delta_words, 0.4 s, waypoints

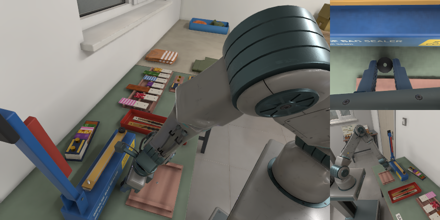R -87 581 366, -45 89 8, 16 -1 99, 25. Base. Camera 609, 4 59 80, 100 -7 0

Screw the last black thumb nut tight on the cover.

R left 6 up 92 near 5 ccw 26 close 25 B500500500
